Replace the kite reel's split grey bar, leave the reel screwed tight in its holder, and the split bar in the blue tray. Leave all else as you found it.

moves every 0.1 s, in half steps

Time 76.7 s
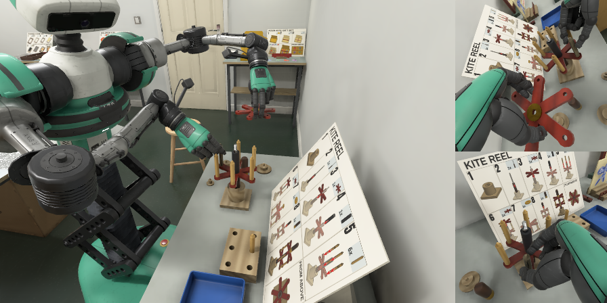C531 R491594413558575531548499412012t515528625i515566626m506543574r490540566l479539560e427565340 L521579450500600500490500599055t515489625i523419626m507418626r490457556l478459551e465534535

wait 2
Rt500505500i500495500
hold
Rt500506500i500494500
hold
Rt501505498i501494498m500500499r500501498l500500499
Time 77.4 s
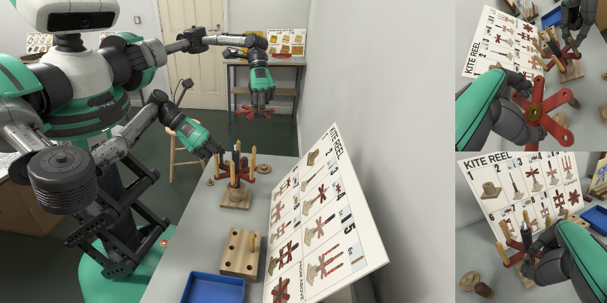C531 R491594413558576531548499412003t515534625i516560626m506543574r490540566l479539560e427565340 L521579450500600500490500599055t515489625i523419626m507418626r490457556l478459551e465534535

Rt501506498i501494498m500500497r500500497l501500497
hold
Rt500505499m500500497r500500497l501500497
Rm500500497
Rm500500497r499501498l500501498
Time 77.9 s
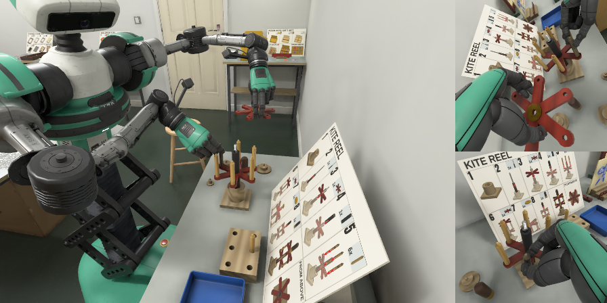C531 R491594413558576531548499412001t515535624i516558625m506544570r491540562l479539556e427565340 L521579450500600500490500599055t515489625i523419626m507418626r490457556l478459551e465534535

hold
R500498500
R500496500m500500498r500501498e504488500
R500494500e506480499
R498490501e507476500
R498486501e506476499
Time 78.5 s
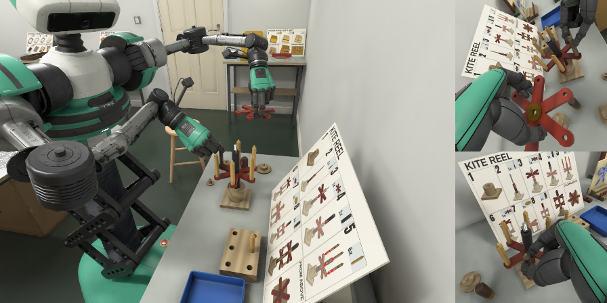C531 R491593413558575531548499412001t515535624i516558625m507544567r490541560l479540555e428562340 L521579450500600500490500599055t515489625i523419626m507418626r490457556l478459551e465534535

R500480500e506474499
R500480500e506474499
R500482500e504476500
R500488500e504480500
hold
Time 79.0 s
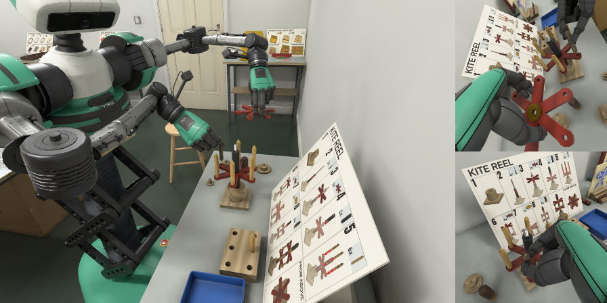C531 R491589413558575531548499412001t515535624i516558625m507544567r490541560l479540555e429555339 L521579450500600500490500599055t515489625i523419626m507418626r490457556l478459551e465534535

hold
hold
R493498500
R485498502e502484503
R474496507e506470501
